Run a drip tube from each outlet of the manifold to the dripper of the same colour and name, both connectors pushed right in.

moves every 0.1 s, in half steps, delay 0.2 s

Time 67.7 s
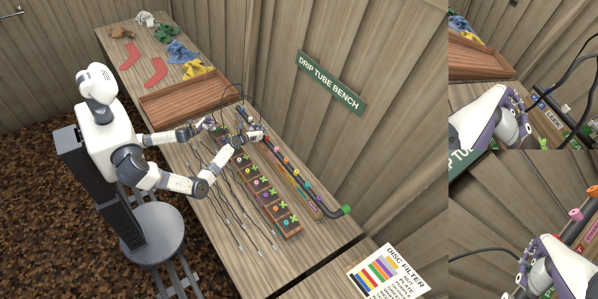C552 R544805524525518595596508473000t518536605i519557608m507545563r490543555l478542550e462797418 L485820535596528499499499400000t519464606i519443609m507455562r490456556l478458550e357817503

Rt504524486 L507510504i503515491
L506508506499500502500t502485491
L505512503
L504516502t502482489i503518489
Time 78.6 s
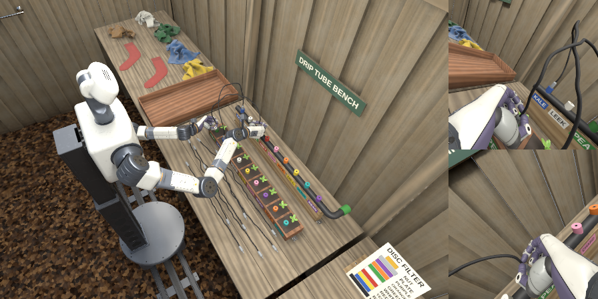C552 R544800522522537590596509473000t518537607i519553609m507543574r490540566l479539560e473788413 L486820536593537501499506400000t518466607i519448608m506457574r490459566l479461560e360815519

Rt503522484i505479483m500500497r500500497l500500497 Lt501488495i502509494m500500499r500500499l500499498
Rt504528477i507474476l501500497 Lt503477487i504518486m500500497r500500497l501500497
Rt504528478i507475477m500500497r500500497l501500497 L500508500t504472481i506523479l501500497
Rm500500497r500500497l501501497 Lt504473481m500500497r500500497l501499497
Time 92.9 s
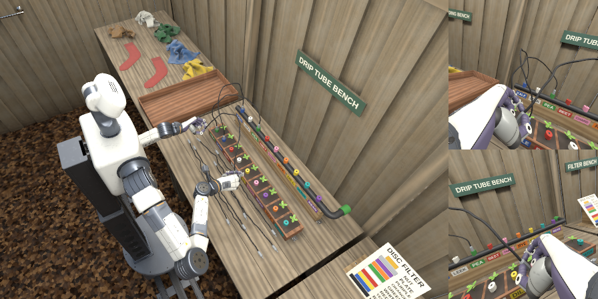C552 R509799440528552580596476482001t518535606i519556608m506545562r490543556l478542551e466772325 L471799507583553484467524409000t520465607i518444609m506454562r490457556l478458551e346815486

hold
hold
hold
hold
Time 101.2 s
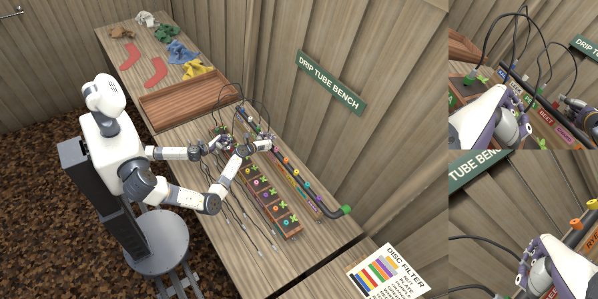C552 R555802504529522593595499470001t517534606i519556608m506545561r490544555l478542550e477794395 L507820500597517484482512402000t520465607i518444609m506455563r490457556l478458551e374817485

R505506503e489506512
R502504501e493504505 L501504498
R501506498e495504502 L498506495t500483490
R500508500 L498508492t499485491i503515490
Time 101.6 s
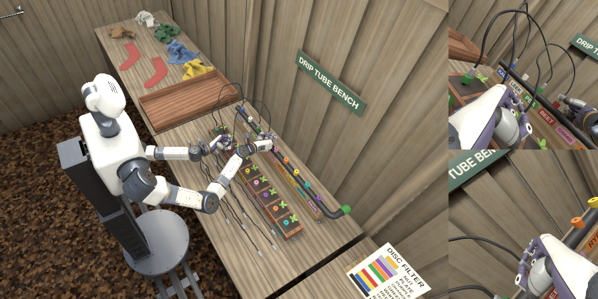C552 R555802505529522593595499470001t518534606i519556608m506545561r490544555l478542550e474795398 L508821500597517484482512402000t520465607i518444609m506455563r490457556l478458551e375817486

R500512500t502515493i503485489m500500501 L499510490t500483490i504517489
R498516499t502517491i504482487 L499516490t500481488i504519487
R497520501t502520488i504480484 L499520493t501478486i505522485
R496524503t502522487i505478482 L500524496t502476483i506524482
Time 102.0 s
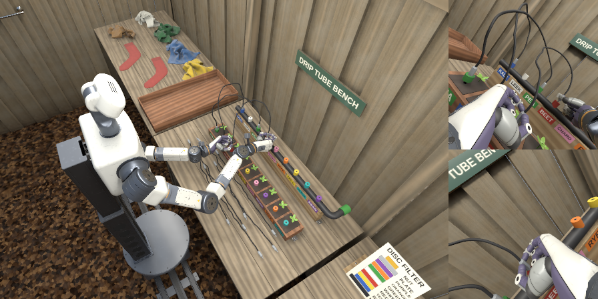C552 R555803505530522593595498470001t518534606i519556608m506545562r490544555l478542550e474796399 L507821499597517484482512402000t520464607i519444609m506455563r490457556l478458551e375817485

R498528504t503524485i506476480 L502524496t502473481i506526479
R499526502t503525484i506475478 Lt503472478i507528476
hold
hold
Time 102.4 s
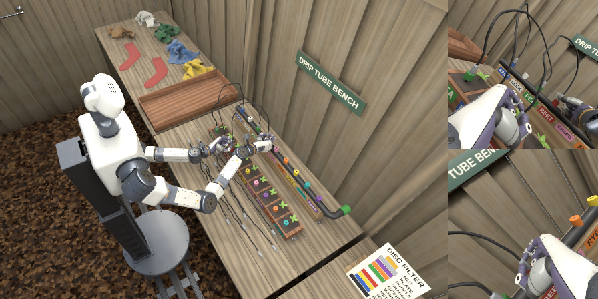C552 R555804505530521593595498470000t518535605i519556608m506545562r490544555l478542550e473796399 L507822498597516484482513402000t519464607i519443609m506455563r490457556l478458551e375817485

hold
hold
hold
hold
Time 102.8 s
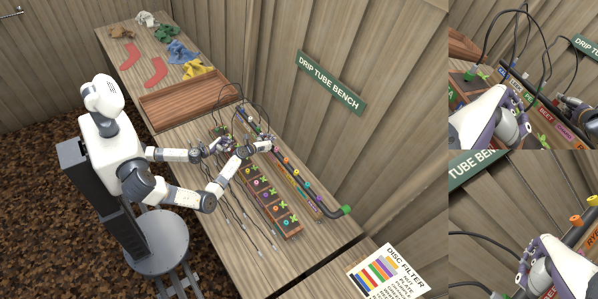C552 R555804505530521593595498470000t518536605i519557608m506545562r490544555l478542550e472797400 L507823498597516484482513403000t520463606i519443609m506455563r490457556l478458551e375817485

hold
R503512499t503522486i506476480 L500510500i507528477
R504502497t501511495i502488493 L499502502t502477483i506525481m500500501r500501501l500500501
R504500497t500499500i500500501 L499498502t500489493i503513491m500501505r500501502l500500503
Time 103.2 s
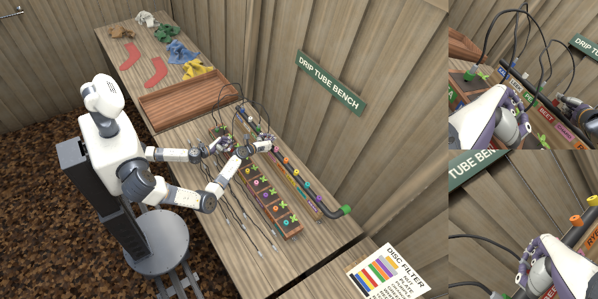C552 R555804505530521593595498470000t518536605i519557608m506545562r490544555l478542550e472797399 L507823498597516484482513403000t520463606i519443609m506455563r490457556l478458551e375817485

R503496499499500502500t500497500i500503500 L502496501499500502500t498502500i500499498m500501509r501503506l500501505
R504488502494500503500t500497500i499504500 L504492502501498510500t498505501i499495499m500501509r500502505l501502507
R504478505485500506500 L506486501503496520500t499505501i500494499r500501504l501502505
R504474502480500507500t500499500 L505480503504496525500t499504500r500500502e514496512
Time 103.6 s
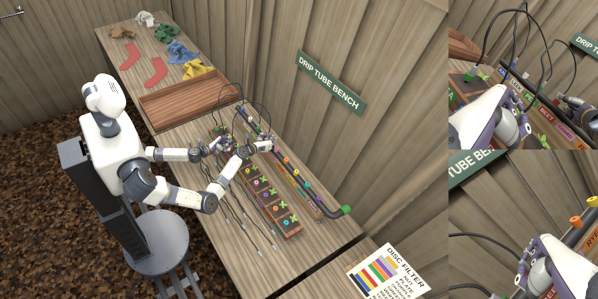C552 R555804504529523593595499470004t519533606i519559609m506545562r490544555l478542550e473796398 L507822499597519484482512402001t518465607i518442608m507457570r490459560l478459555e375817484

R502478501478500506500 L504480502505496528500t500501499i500499500m500500502r500500502l500500501e517496536
R500490500485500503500t500501500i500501500m500499505r500499502l500500503 L500488500503498520500m500500501r500500502l500500501e512496532
Rt499501500m500499506r500498506l500499503 Lr500500502
Rm500500507r500498507l501498506 Lt500499500r500500502
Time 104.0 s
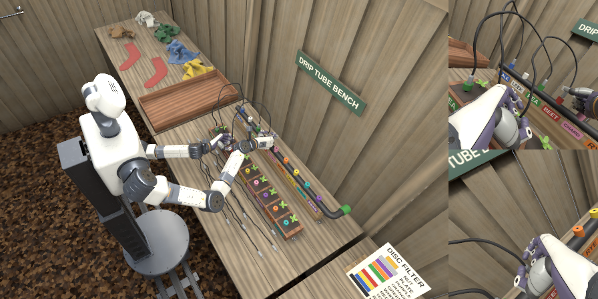C552 R556799505528536589595499470006t519532606i518561608m506545562r490544555l478542550e480790397 L508819499593536488482512402007t517469607i518437608m506457574r490460564l478460559e377816487

Rt499500501m500500506l500499503
Rm500500505r500501503l501498503
Rm500500504r500500502l501499503
R500500500m500500502r500500502l501499503
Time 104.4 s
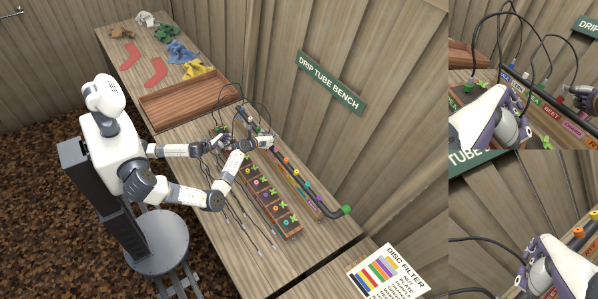C552 R556799505528537588595499470005t518532606i518562608m506544571r490541562l478540556e481789397 L508819499592537488482512402006t517468606i518438608m507457574r490460566l478461559e378816488

Rt500504500i500496500r500498503l500500503 Lt500497500i500503500
Rt500505500i500494500m500500501 Lt500496500i500505500
L498502499t500496500e499500515
R500502500i501494500 Li500505500e498498524
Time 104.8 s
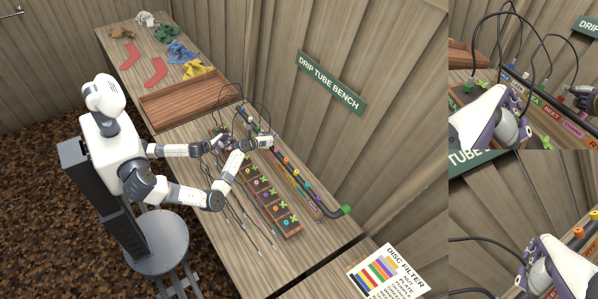C552 R556799505528537588595499470003t517534607i518560608m506544574r490541566l479539559e481789397 L508819499592537488482512402004t517467607i518439608m507457574r490460566l478461559e378816488

R500504500i501494499 L499502502t500498500i501505500
R500506500t500502500i501494499 L499504502i501505500e501498519
R500508500t500503499i501494498 L500506500t500503500i500505500e501498523
R502512501t500502498i500496498 L500510500i500505499e503498524
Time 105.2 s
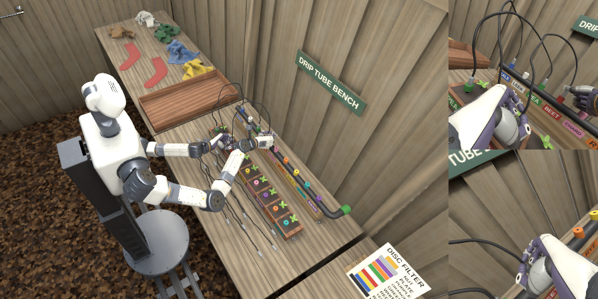C552 R556800505528537588595498470000t518536607i519554609m506544574r490540566l479539560e481789397 L508819499592537488482512402000t517464607i519445608m507457574r490460566l478461559e378816491

R502516501t502514491i503486490m500500498r500501498l500500498 L502514501i501505498e501498519
R502516501499500502500t503524483i505478481m500500497r500500497l501500497 L502514501i501505498e500498512
Rt504528479i507475477m500500497r500500497 Lt501490495i502508495m500500499r500500499
R503514499m500500497r500500497l501501497 Lt502479488i504516488m500500497r500500497l501500498
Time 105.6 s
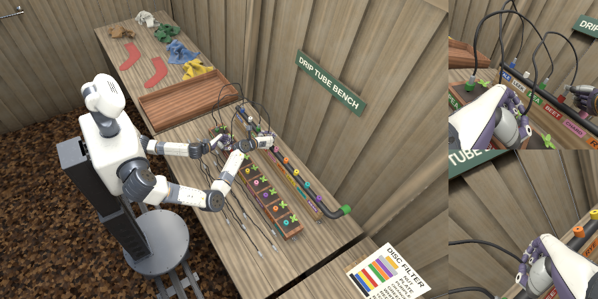C552 R556800505528537589595498470000t518537606i519552608m506544573r490540565l478539559e481790397 L507820499592537488482512402000t518467607i519449608m507457574r490460566l478461559e378815496

R503514499i506475478m500500497r500500497 Lt503471480i506523479
Rm500500497r500500497l500500498 L504506502t503471480m500500497r500500497l501499497
R503516499m500500497r500500497l500500498 L503508504m500500497r500500497
R503522499m500500497l500500498 L506512506i506523479m500500497l501500498
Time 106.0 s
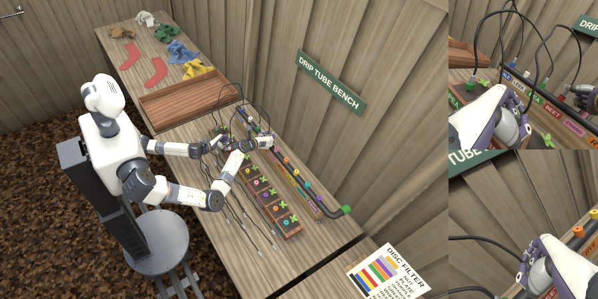C552 R556800505528537589595499470000t518538605i519553607m507544569r490540561l479540556e481789397 L507821499592537488482512402000t519463605i520450606m507457571r490460563l479460557e378815496

R504530500m500500497r500501497l500501498 L508520507t503473480m500500497r500500497l500500498
R506542501m500500497l500501498e495504504 L510530507i506524479m500500497l500500498
R510552503i506475479m500500497l500501498 L510538507m500500497r500499497l500500498
R512560502t504526481m500501498r500501499 L510546507m500500497l500499498
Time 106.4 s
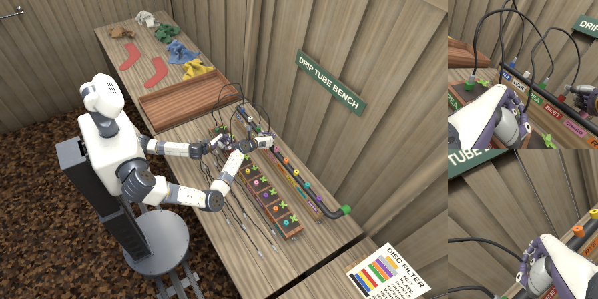C552 R555800505528536589596498471000t518538605i519553607m507544566r490541558l479540553e480790397 L508821499593536488482512402000t519463605i520450607m507457568r490460560l479460555e379815496

R515566501m500501498l500501499 L511552506m500500497r500499498l500499498
R516564500r499501499 L511552506499500506500m500499498l500499498
Rt503526483i506475481r499501499 Lr499499499
Lt503474481m500499499
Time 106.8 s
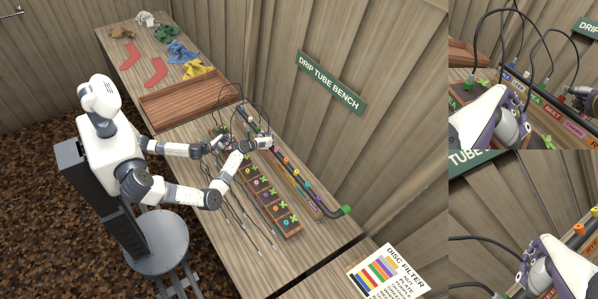C552 R555801506528535589596498471000t519538604i519552606m507545563r490542557l478542551e480789399 L508821500593534488482513402000t519462605i520450606m507456564r490459557l478459552e380815496

Rr500501499 Lr500499499
Lr500498499
R518564496 L508550507
R519564494 L510548507
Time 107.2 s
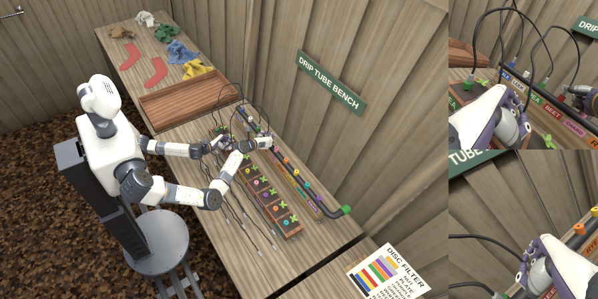C552 R555801506528536589596498471000t519538604i519552606m507545562r490543556l478542551e480789399 L508822499593535487482513403000t519462604i520450606m507455563r490458556l478459551e380815496

R522568494 L510548507
R519564494 L508552507
R518566496 L508554507
L510554507
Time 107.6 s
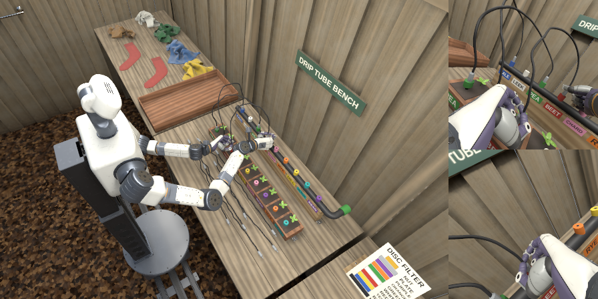C552 R556802505528536589596498471000t519538604i519552606m507545562r490543556l478542551e480789399 L508822499593535488482513403000t519462604i520450606m507455563r490457556l478459551e380815496

R518566496
Lt503474482
hold
hold
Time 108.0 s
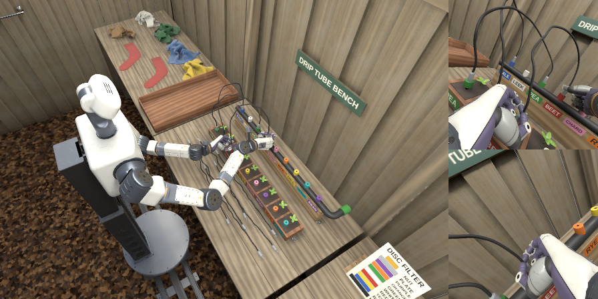C552 R556802505528535589596498471000t519538604i519552606m507545562r490543556l478542551e480789399 L508822499593535488482513403000t519462604i520450606m507455563r490457556l478459551e380815495

R512540495i506476481 L506530506i505523481
R506514497t502519489i504483488m500499503r500499502l500499501 L503510504t501481489i503516489m500500502r500501502l500501501
R505504498t500504499i500499497m500498507r500498507l501499503 L503498504t500495498i500499498m500502507r500502505l501501503
R500496496t499492503i498512501m500498508r500498506l501497506e503498486 L499492502t499507502i498486502m500501507r500504507l500501505
R486494479t499490503i498514501m500500508l501498507 L484490500t498510503i497484502m499500506r500502507l500501504e485498508
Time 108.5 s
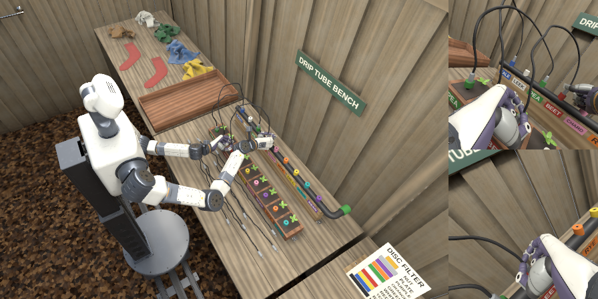C552 R556802505528538588596499470000t518538604i519552607m507544564r490542557l478541552e480790398 L508822499592538488482512402000t519463605i520450606m507455564r490457557l478459552e379815495

R474490461t498488504i498514502r500500502 L469488499t498512503i497485502m499500505e472500510
R454484443497498501500t499495500i499505501m500500502r500500502 L454488493502500501500t499505500i499494500m500500504r500499503l500500502e460500515
R441478429495498502500t500500499i500500501m499500502r500500502 L443486492502500505500i500500499r500500502e459496533
R429476421489500503500i500498500r500500502l500500501 L434480491503498520500t500498499i500502500l501500502e466494534
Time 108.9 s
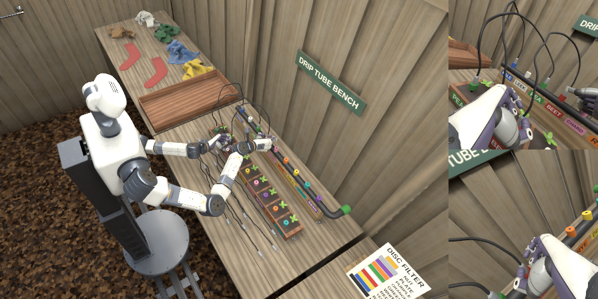C552 R552800499528538588595499470013t517527608i517567608m507543573r490541563l479539559e481790392 L504820499592538488482512402013t517473608i517433608m506457572r490460565l478460556e376816496

R423476419485500506500r500500502 L429476493506496535500e475496521
R419476419484500505500 L428476495509496546500e486498508
R418478417481498506500 L428480498513498551500l500500501e494498503
R418486417478498506500 L436492509518506546500e492498507
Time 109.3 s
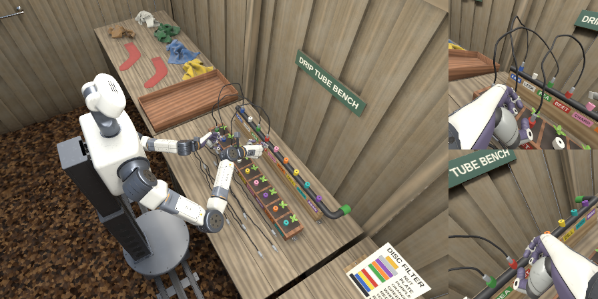C552 R538795483527546585595499470011t518528607i517566608m506543574r490540565l479539560e480791374 L489816497584553491482512402011t517472607i517434608m507457574r490460566l479460558e368815502

R421496416473500508500 L444506520522514544500l500501501
R421514416469500511500 L452518531524518543500
R426526419464500512500e494476444 L457522533526522539500
R430536419459498512500e497472451 L457526533526524539500
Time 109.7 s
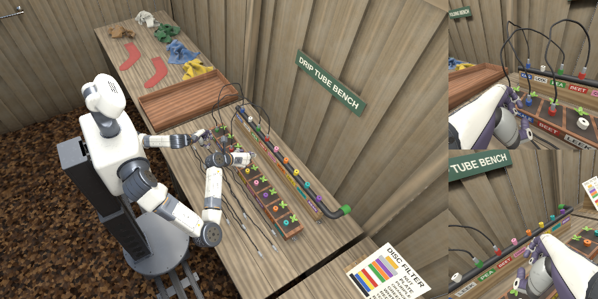C552 R521793465525560576595499470011t518528607i517566608m506543574r490541566l479539560e478788358 L476816500562578496472518406011t517471607i517434608m507457574r490460566l479461559e366814504

R436544417456496510500e498474453 L457526533525524538500
R449552413451488507500 L457524533525522538500
R466556411444480502500 L457526533525522538500
R482558413440472497500 L458526532526522537500
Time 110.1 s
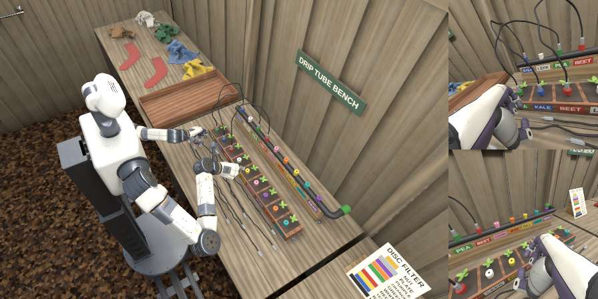C552 R506801447519581556596497472011t518528607i517566608m506543574r490541566l479539560e477783347 L466821507538592503451523416011t517471607i517434608m507457574r490460566l479461560e363810516

R490562415438468496500 L458528532526522537500
R494562415439466494500 L457528533526524539500e491470545
R492562414439466494500 L457528533526524539500e494470545
R492564414439466494500 L458528532525522538500e492472539
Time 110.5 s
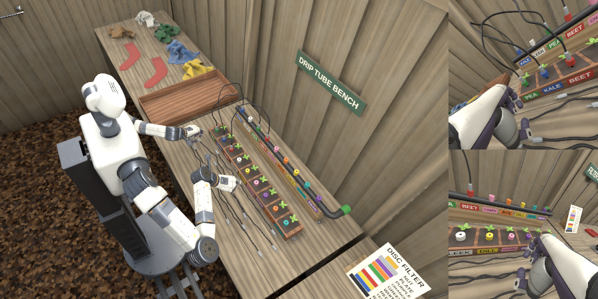C552 R502814428513597521599488495011t518528607i517566608m506543574r490541566l479539560e476775336 L456827514514598517432522430011t517471607i517434608m507457574r490460566l479461560e360806525

R491564416439466494500 L460528528524520536500
R492560423444468494500 L463522526521518532500
R493554430448470495500 L468520521517516527500
R494544444459476496500 L476516519514512521500
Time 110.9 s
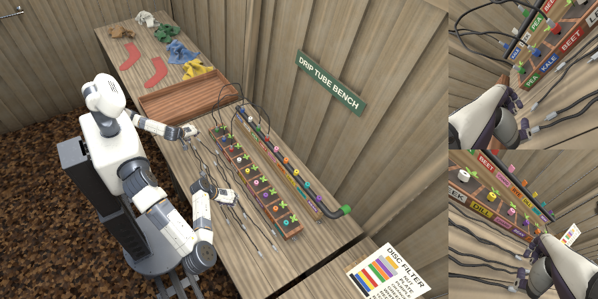C552 R501827409517597482596488525011t518528607i517566608m506543574r490541566l479539560e474768329 L446832521492594534417513445011t517471607i517434608m507457574r490460566l479461560e358800533

R494534456470482497500 L481514515511510517500
R497520476485490499500 L489508508506506510500
R500506491
hold
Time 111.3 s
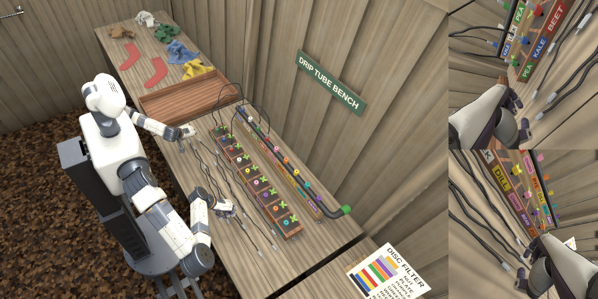C552 R500835397524589460590495543011t518528607i517566608m506543574r490541566l479539560e472766326 L441835525482588543412505453011t517471607i517434608m507457574r490460566l479461560e357797537

hold
R499500502
hold
hold
R499500502
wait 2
